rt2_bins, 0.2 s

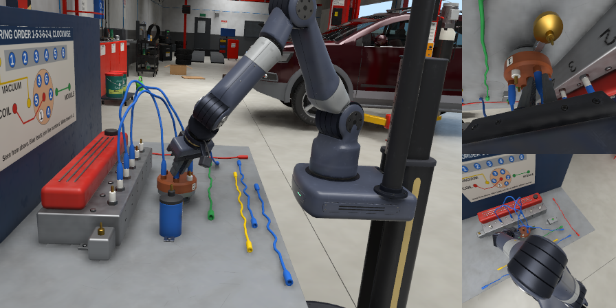R 526 114 927, 37 -45 -82, 76 65 -1, 14. Base. Camera 456 1227 1293, -6 -96 -27, -100 5 6

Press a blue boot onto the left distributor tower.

0 128 128 128 130 127 128 187 128 128 128
